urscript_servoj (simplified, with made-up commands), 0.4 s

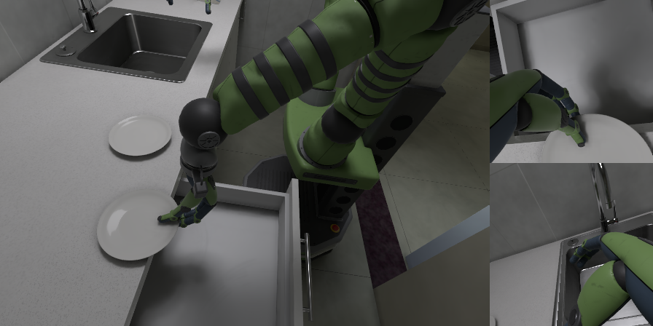R joints -38 -1 -19 122 -24 7 66, 569 -61 1114, 23 74 -63, 96 -29 1, 118, tips 15 -28 141, 23 110 144, 6 110 144. L joints 55 1 22 116 159 -47 1, 463 573 920, 65 27 -71, 66 26 71, 11, tips 18 -31 146, 25 -58 146, 6 -57 145. Torso joints 345. Camera 325 818 1417, -1 -65 -76, -99 -11 10
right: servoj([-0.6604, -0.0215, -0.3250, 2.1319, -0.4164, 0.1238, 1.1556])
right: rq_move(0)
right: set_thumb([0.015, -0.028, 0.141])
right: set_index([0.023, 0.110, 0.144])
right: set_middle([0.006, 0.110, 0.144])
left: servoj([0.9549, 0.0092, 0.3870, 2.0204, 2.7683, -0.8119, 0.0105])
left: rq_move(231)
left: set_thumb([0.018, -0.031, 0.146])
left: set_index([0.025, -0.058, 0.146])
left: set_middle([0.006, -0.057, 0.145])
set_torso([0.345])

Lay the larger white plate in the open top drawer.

left: servoj([0.9552, 0.0107, 0.3866, 2.0219, 2.7677, -0.8129, 0.0111])
left: rq_move(255)
left: set_thumb([0.022, -0.061, 0.141])
left: set_index([0.023, -0.046, 0.143])
left: set_middle([0.006, -0.050, 0.143])
